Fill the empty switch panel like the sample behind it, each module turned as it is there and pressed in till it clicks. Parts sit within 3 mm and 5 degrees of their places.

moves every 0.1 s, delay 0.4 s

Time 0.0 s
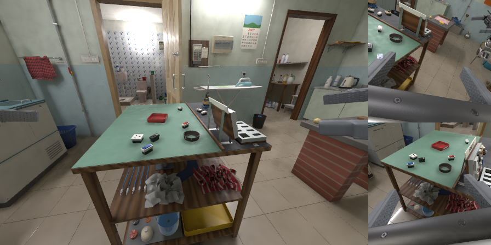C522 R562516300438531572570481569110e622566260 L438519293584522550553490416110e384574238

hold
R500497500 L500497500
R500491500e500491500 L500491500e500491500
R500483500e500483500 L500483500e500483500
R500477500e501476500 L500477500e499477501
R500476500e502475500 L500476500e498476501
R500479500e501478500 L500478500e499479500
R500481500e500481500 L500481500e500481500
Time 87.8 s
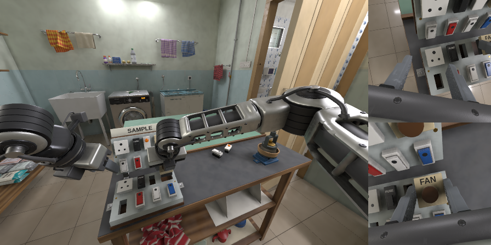C522 R485583339483587547594500534045e564519309 L445567319505585553600500492058e381531253

R500505500
R500506500
R500507500
R500507500
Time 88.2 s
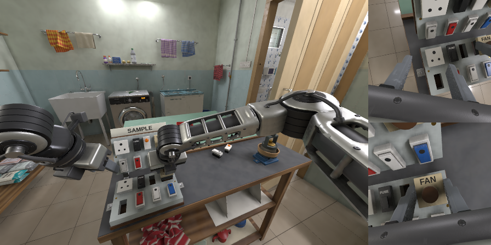C522 R485586340483587547594500534045e564521310 L445567319505585553600500492058e381531253

R500504500
hold
hold
R500505500
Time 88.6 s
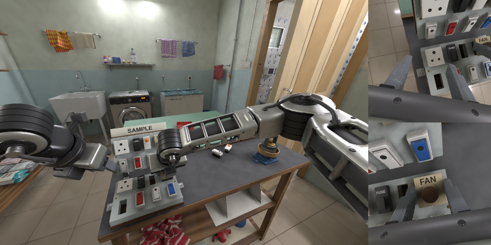C522 R485589340483587547594500534045e564523310 L445567319505585553600500492058e381531253

R500511500
R500514500
R501516499
R501518500499500499500
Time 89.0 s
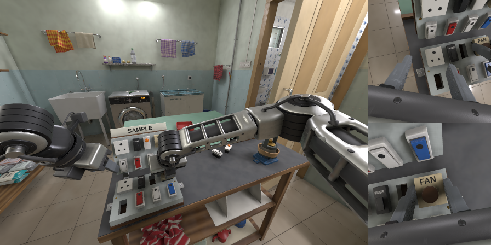C522 R485590339483587547594500534045e563523310 L445567319505585553600500492058e381531253

hold
hold
R501509500
R501503500e499496499
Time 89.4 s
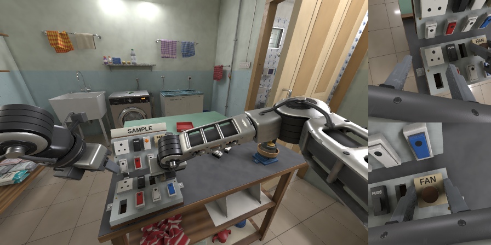C522 R484592340483586549594500533045e563525311 L445567319504585553600500492058e381531253

R501500500
R500498500
hold
hold
R500498500499500499510
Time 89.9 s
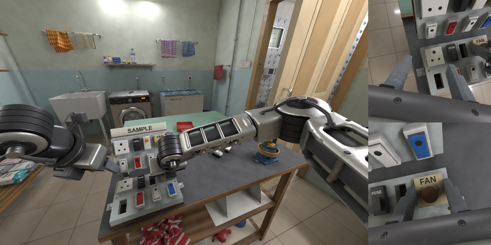C522 R485592340483586549594500533045e563524311 L445567319505585553600500492058e381531253

hold
hold
hold
R501495500
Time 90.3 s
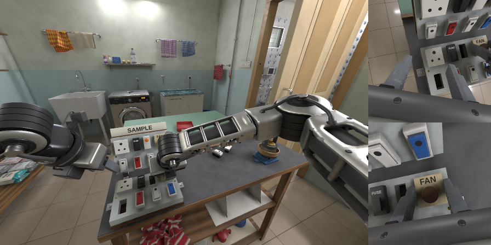C522 R485592339483586548594500533045e563523310 L445566319505585553600500492058e381531253

R501484500
R507476502500503500505
R520475506500509500500
R536482512500517500512
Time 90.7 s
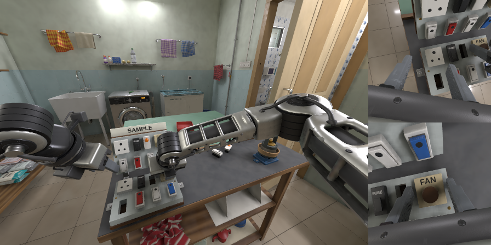C522 R485591340484586548594499533055e563523310 L445567319505585553600500492058e381531253

R551493518501524500500
R558501522501527500511e527499494
R558503525501528500500e524500494
R556503529501529500500e518502495
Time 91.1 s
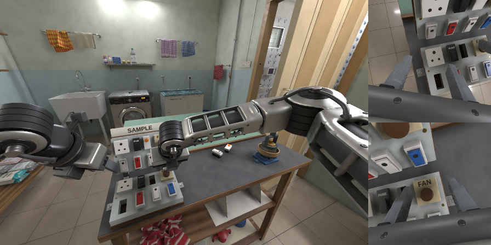C522 R489582341487587548596499527060e566519309 L445567319505585553600500492058e381531253

R553503534501530499500e512504497
R548502538501529499500e504505500
R542502540501527499500e495507504
R536502538501524499500e490507505
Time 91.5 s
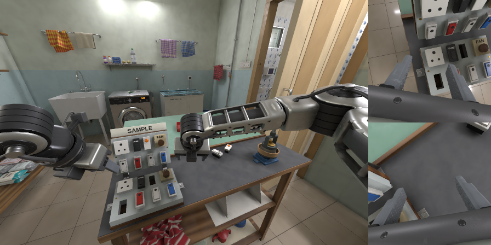C522 R512582350506586551599500489084e578518306 L445567319505585553600500492058e381531253

R528502532501520499500
R521501524501515500500
R514500516500510500500
R508500509500505500500
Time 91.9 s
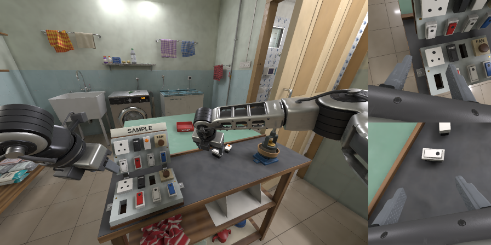C522 R534582366528585544585500447084e580521306 L445567319505585553600500492058e381531253

hold
hold
hold
R500512502500501499490
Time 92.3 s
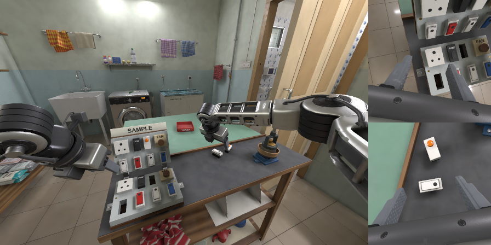C522 R545583377538585536570500428084e575523308 L445567319505585553600500492058e381531253

R500523503501501500486
R500525503
R501519502500500500500
R501515501
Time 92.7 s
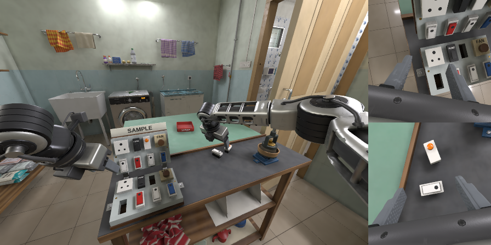C522 R545583378538585536569500428084e575523308 L445567319505585553600500492058e381531253

R501513500
R500508500
hold
hold
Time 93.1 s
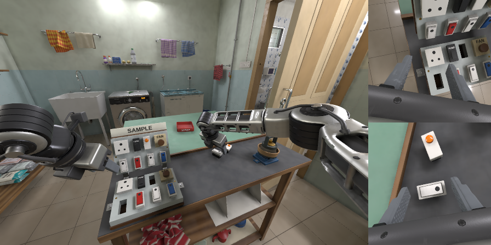C522 R545593379539585536568500427070e574528310 L445567319505585553600500492058e381531253

R500500500500500500460
R500500500500500500460
R500500500500500500460
R500500500500500500490
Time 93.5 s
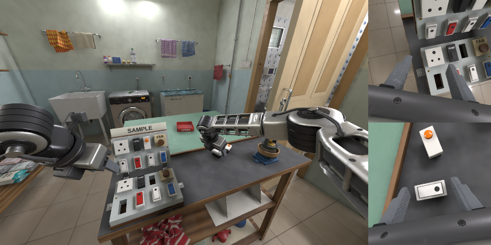C522 R546596379539585536568500427070e573530310 L445567319505585553600500492058e381531253

R500500500500500500490
R500500500500500500490
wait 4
R500488500 L490500495500498500500
R499477500500499500500 L478500489500495500500
R493470495500495500500 L464500481500492500500e485501464
R485472490500489500500 L454500477500490500500
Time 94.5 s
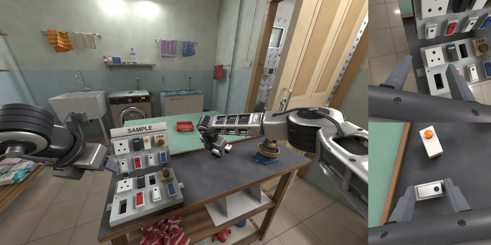C522 R546596379539585536568500427048e573530310 L445567319505585553600500492058e381531253

R475479484500479500500 L454499477500491500500
R467488479500471500500 L460500479500492500500
R463493476500468500500 L471501485500493501500
R461494474500467500500e510491494 L481500490499496501500
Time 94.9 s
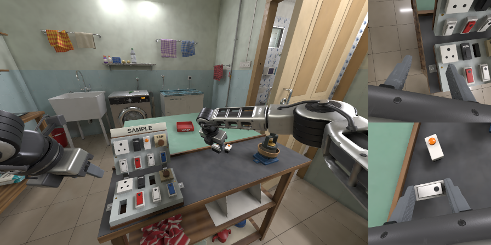C522 R543586378537585539572500431048e575526309 L433567313500585553600500501058e377532244

R461495473500467500500 L491500496499498500500
R461495473499467500500 L497500499
R461494473499467500500
R460494472499467501500
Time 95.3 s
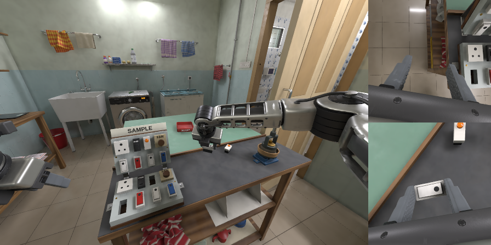C522 R529581368518584551595500468048e580521306 L418567305494585553599500512058e373535225

R461495471500467501500e501498499
R461495471500467500500
R461494470500467500500
R461495469499467500500
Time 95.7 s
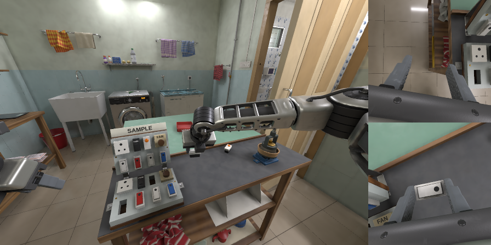C522 R511578356491585553598499518048e583519304 L416567304493585552599500513058e373535223

R462495469499467500500
R462494469500467500500
R463495468500467500500
R464497468500467500500e480505507
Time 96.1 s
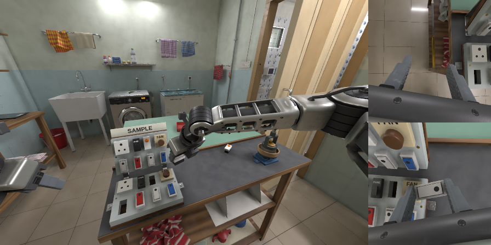C522 R494576343467585542578500563048e582519305 L416567304493585552599500513058e373535223

R464498469500467501500
R464498469500467501500
R465499468500467500500
R467501469500468500500
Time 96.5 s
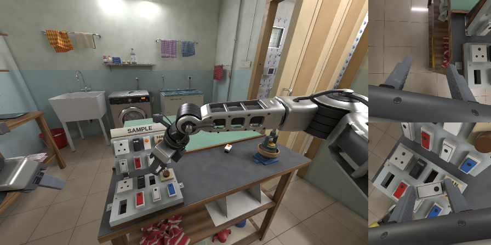C522 R477574329451585520538500593048e576521307 L416567304493585552599500513058e373535223

R474509476500475500500
R483517484500483500500
R492519491500491500500
R497518497
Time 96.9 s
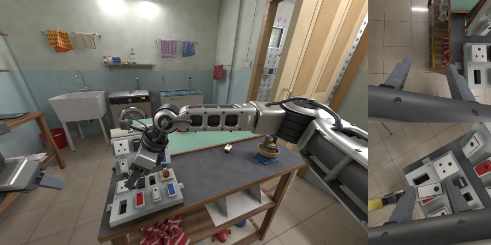C522 R461573315447585494488500599048e564525311 L416567304493585552599500513058e373535223

R500511500
hold
hold
R500500501
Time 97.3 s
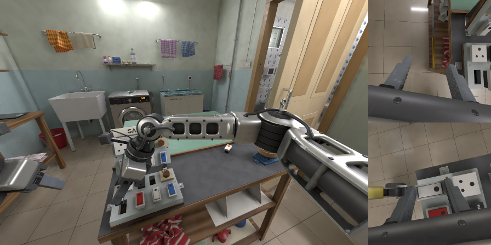C522 R455580309450585482467500594048e554532312 L416567304493585552599500513058e373535223

hold
R500500500
R500501500
R500505500500500501500
R500510500
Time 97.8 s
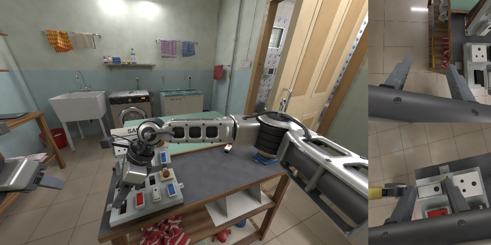C522 R455582309450585482467500594048e554533312 L416567304493585552599500513058e373535223

R500511500
R500510500
R500508500
R500506500
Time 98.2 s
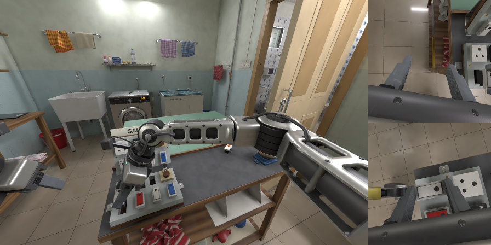C522 R455583309450585482467500594048e554534312 L416567304493585552599500513058e373535223

R500506500
R500506500
R500507500
R500507500
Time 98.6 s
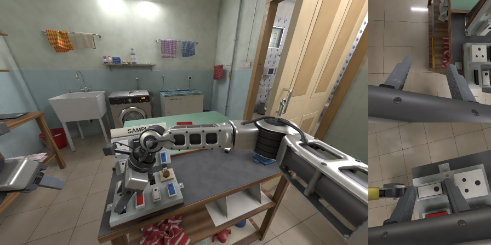C522 R455588309450585482467500594048e554536312 L416567304493585552599500513058e373535223

R500506500
hold
hold
hold
